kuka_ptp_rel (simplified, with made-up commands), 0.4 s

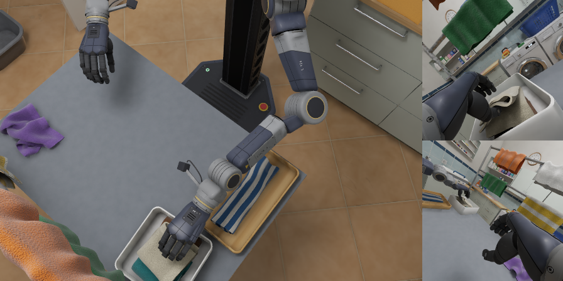R joints 66 72 -87 119 54 -36 30, 495 -93 192, 35 38 -86, 73 46 50, 50, tips 15 14 124, 21 80 125, 4 79 126, -13 80 122, -28 82 109. L joints 49 62 -73 62 32 -19 26, 748 344 105, 58 0 -81, -81 0 -58, 35, tips 16 -22 124, 21 -72 126, 4 -72 126, -13 -73 121, -28 -74 109. Torso joints 541. Base. Camera 766 494 1099, -30 -23 -93, -61 79 0

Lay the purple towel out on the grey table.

R: GRIP(50.3)
L: PTP_REL {A1 1.94, A2 2.54, A3 -2.31, A4 3.51, A5 4.83, A6 -6.15, A7 -0.96}
